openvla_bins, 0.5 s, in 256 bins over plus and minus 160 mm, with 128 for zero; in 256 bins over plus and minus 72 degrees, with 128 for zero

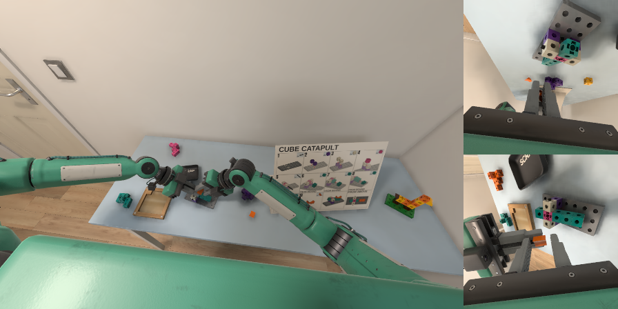R -115 140 653, -72 39 58, 69 52 50, 32. L -140 148 664, 70 51 50, 11 -77 63, 6. Base. Head 6 50. Camera 1486, 0 -64 -77

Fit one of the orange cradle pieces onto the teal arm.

127 129 129 128 128 128 1 128 128 128 128 128 128 0 128 128 128 128 128
